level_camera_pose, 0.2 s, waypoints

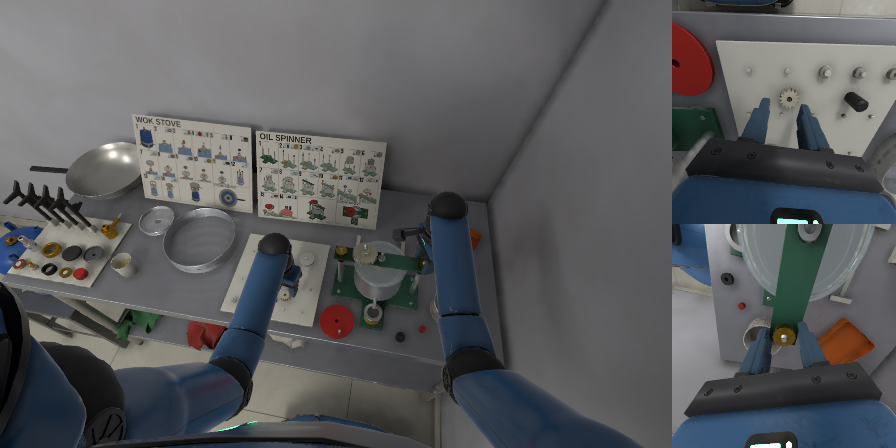R 232 760 424, 0 100 0, -21 0 98, 39. L -144 890 409, 0 100 0, -94 0 33, 39. Base. Camera 951, 0 81 58, 100 0 0
R558690356500600500479500598039 L464722352500600500406500533039 B500500500

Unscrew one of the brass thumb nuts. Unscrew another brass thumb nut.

L470713355500600500420500561039
